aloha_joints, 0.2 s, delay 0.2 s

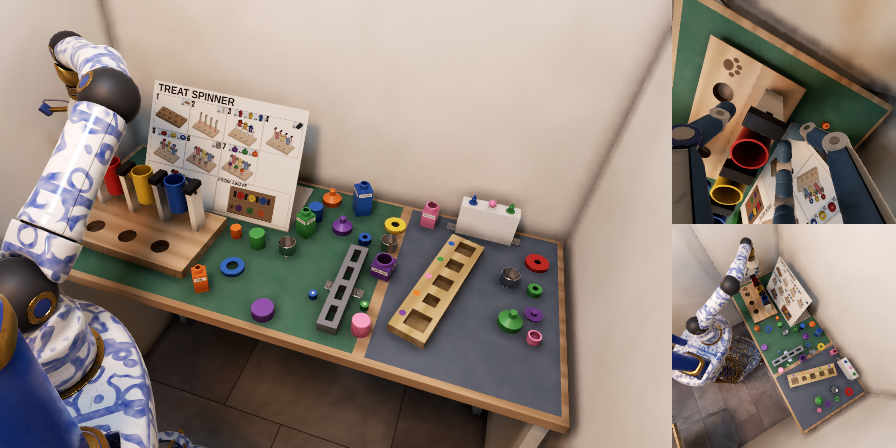R joints -135 -56 -115 74 -51 79 61, 608 -112 159, 1 0 -100, 73 -68 1, 47, tips 0 -68 147, 11 7 147, -11 7 146. Torso joints 531. Base. Camera -538 -232 838, 69 -31 -66, -37 -93 5
[-2.356, -0.985, -1.998, 1.285, -0.888, 1.382, 1.056, 0.33, 0.000, -0.068, 0.147, 0.011, 0.007, 0.147, -0.011, 0.007, 0.146, 0.531, 0.000, 0.000, 0.000]

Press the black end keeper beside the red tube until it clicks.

[-2.358, -0.977, -1.992, 1.272, -0.882, 1.398, 1.050, 0.33, 0.000, -0.068, 0.147, 0.012, 0.007, 0.146, -0.012, 0.007, 0.146, 0.531, 0.000, 0.000, 0.000]
